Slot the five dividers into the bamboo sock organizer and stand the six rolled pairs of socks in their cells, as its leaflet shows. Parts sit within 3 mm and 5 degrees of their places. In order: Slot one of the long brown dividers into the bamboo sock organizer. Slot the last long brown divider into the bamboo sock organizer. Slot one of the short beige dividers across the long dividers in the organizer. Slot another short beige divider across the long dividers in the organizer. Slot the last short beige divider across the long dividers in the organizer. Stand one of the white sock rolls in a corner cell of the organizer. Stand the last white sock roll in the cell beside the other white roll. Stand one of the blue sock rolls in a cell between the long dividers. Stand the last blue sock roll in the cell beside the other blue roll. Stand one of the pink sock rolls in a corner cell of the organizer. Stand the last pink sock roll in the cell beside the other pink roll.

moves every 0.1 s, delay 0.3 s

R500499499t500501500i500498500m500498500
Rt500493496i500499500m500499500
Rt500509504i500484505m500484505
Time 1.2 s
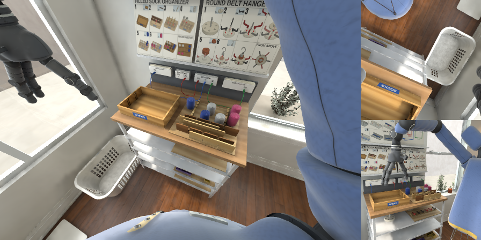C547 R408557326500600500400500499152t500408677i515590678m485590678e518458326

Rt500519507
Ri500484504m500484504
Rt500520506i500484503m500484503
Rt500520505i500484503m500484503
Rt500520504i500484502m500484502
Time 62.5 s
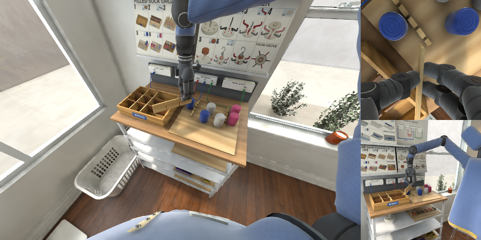C547 R505599383501600493545493411000t500489676i515510677m485510678e599479344

R474499522501482500500
R474500521500483501500
R474501521500483501500
R474502522501482500500
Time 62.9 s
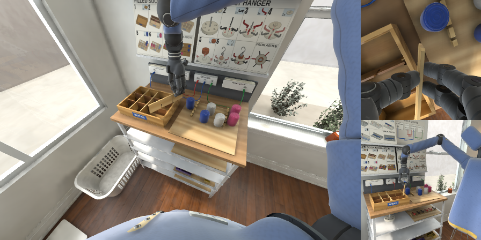C547 R494599393503600493568493427000t500489676i515510677m485510678e583478347

R475503521501483500500
R477505518501486501500e468504504
R484507512500490501500
R491507507501494500500
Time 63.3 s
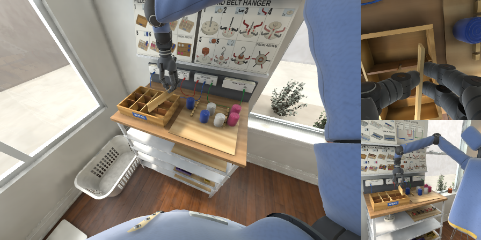C547 R483600403504600493585493448000t500489676i515510677m485510678e567478350

R496506503501497500500
hold
R498499499
hold
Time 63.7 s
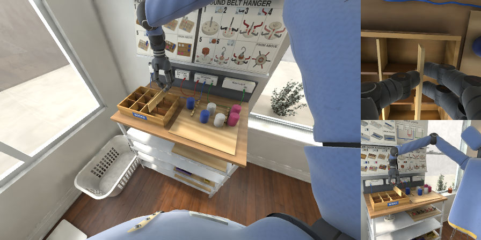C547 R476603410505600493592493462000t500489676i515510677m485510678e557480351

hold
R499502499499500500500
R499505500498500499500
R499507500498500499500
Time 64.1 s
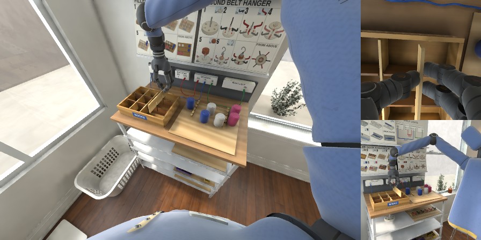C547 R475604410505600494593493463000t500489676i515510677m485510678e556480351

R499507500498500500500
R500506501
R501504502
R500501501501500499500
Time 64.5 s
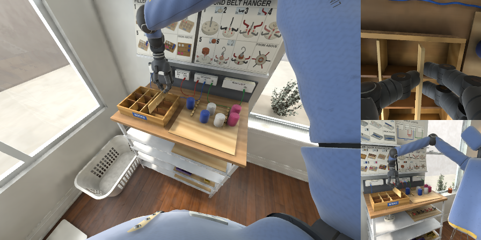C547 R475606410505600492593492463000t500489676i515510677m485510678e555482352

R500500499502500499500
R499502498503500499500
R499504498503500499500
R498508497502500499500
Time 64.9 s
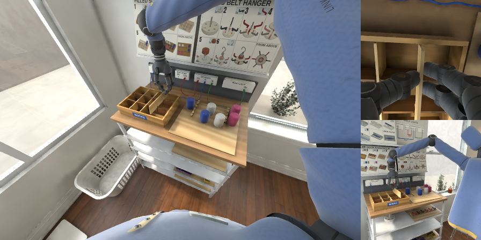C547 R476608411505599491593492463000t500489676i515510677m485510678e554483353

R498512497502500499500
R499515498
R499516498
R499515498
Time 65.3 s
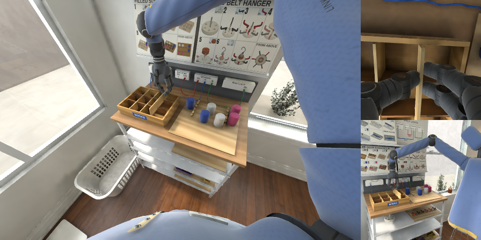C547 R476611411507600495593492463000t500489676i515510677m485510678e554484353

R499514498
R499510499
R499506499
R499502499
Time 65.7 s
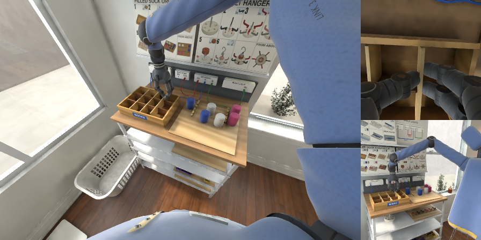C547 R476618410507600496592492463000t500489676i515510677m485510678e554488355

hold
hold
hold
hold
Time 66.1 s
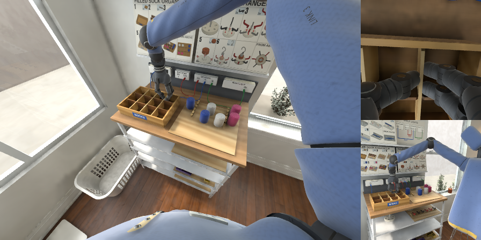C547 R475622410507600496592492463000t500489676i515510677m485510678e554490356

R499500499t500509496i500492497m500492497
Rt500499500i500499500m500499500
Rt500499500i500501500m500501500
Rt500498500i500503500m500503500
Rt500497500i500504500m500504500
hold
Rt500498500i500503500m500503500
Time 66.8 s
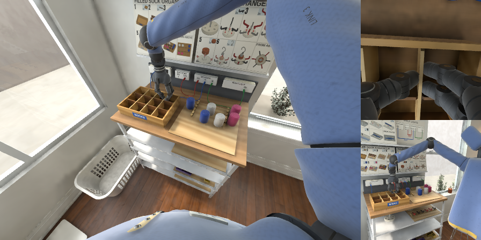C547 R475622410507600496592492463002t500487676i515511678m485511678e554490356

Rt500498500
Ri500502500
R500499498m500501500
hold
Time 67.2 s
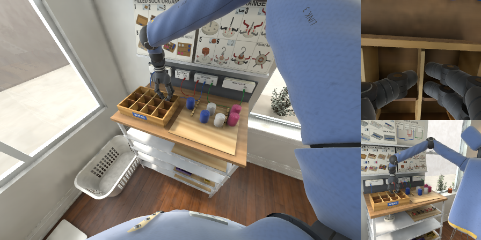C547 R475622410507600496592492463010t500483676i515516678m485516678e554490356

Rt500499500
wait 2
R499493499t500491500i500509500m500509500
R501485498500501500500t500483500i500517500m500517500
R509476496500503500500t500481500i500520500m500520500
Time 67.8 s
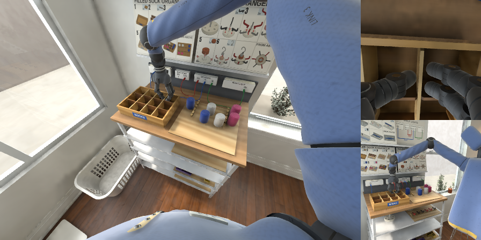C547 R476622410507600496592492463012t500482676i515517678m485517678e554490356

R518471493501506500500
R531472489501510501500e535484490
R543477485501513501500
R550485483500515501500
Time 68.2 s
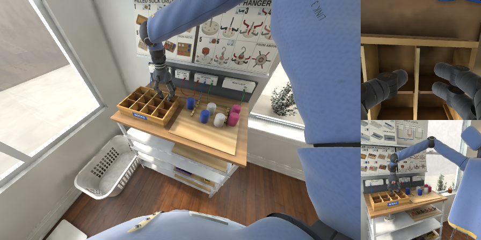C547 R478616409507600496592492461042t500466676i515532678m485531678e557487354

R551491483500516501500
R551496483501516501500
R551498482501517501500e556502486
R551499482500516501500e553502484
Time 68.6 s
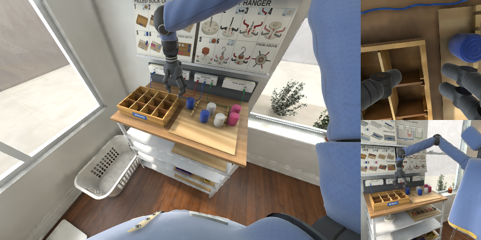C547 R495607404505600497583494445055t500461676i515539678m485538678e578480350

R551499482500516500500
R552500482501516500500
R550501482501516500500
R545502484501515500500e544508479
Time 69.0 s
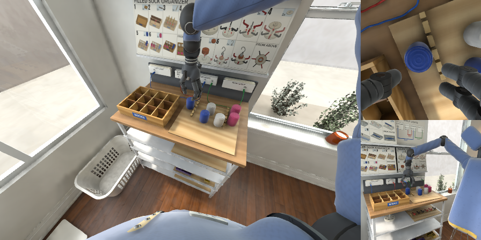C547 R517606397501600498567497426055t500461676i515539678m485538678e603480343

R538503486501512500500e535507481
R526504490500508500500e524507487
R513504494500504500500
R504503498500502499500
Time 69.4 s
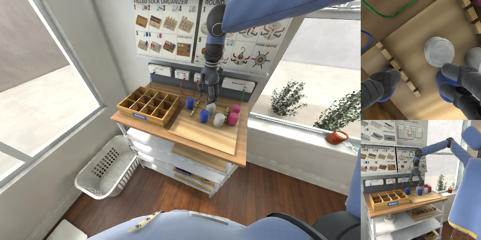C547 R539607390500600500547500412055t500461676i515539678m485538678e625483333

hold
R499499499
hold
hold
